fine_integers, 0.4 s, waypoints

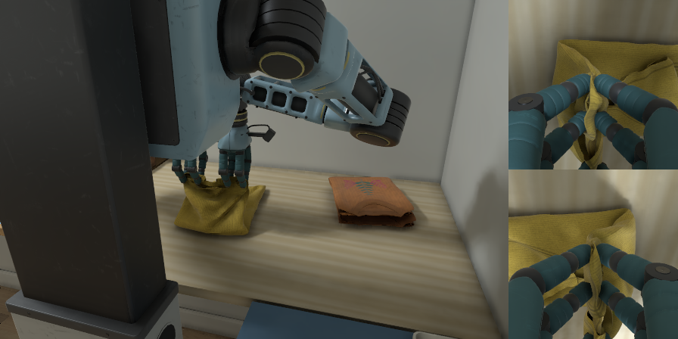R 294 -70 119, -1 0 -100, -100 -7 1, 0, tips 18 -7 131, 19 8 132, -19 9 132, -19 -7 130. L 284 39 120, 0 0 -100, 100 7 0, 0, tips 19 8 131, 19 -8 132, -19 -8 132, -19 8 132. Base. Camera -441 -352 465, 88 28 -38, 30 -95 -2
29450,-7026,11890,22972,-21368,-48,0,1821,-681,13127,1857,845,13163,-1857,934,13193,-1857,-723,13025,28384,3905,12005,21415,22978,72,0,1864,781,13131,1857,-778,13192,-1857,-843,13216,-1857,758,13173,0,0,0

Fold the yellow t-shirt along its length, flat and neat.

29276,-7058,11962,22964,-21394,-36,0,1849,2447,10938,1857,-3431,9577,-1857,-3347,9603,-1857,3193,9749,28222,3901,12054,21404,22956,115,0,1866,-2288,11048,1857,3569,9505,-1857,3415,9552,-1857,-3445,9550,8,1,0
